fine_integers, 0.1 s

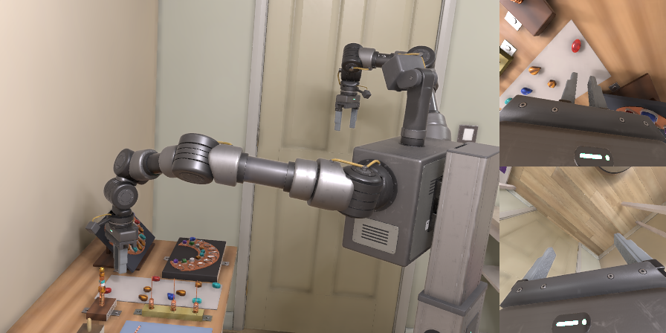R 479 -445 385, 0 0 -100, 0 100 0, 110. L 616 506 55, 0 -1 -100, 96 -29 0, 21. Base. Camera -429 1326 670, 59 -77 -23, -78 -62 7
47886,-44488,38453,5,31415,1,11000,61615,50557,5529,25188,18701,-38,2103,0,0,0

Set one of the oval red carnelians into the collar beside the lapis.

47901,-44537,38426,5,31415,-1,11000,60889,54717,4308,25981,17585,-43,2103,26,0,-4
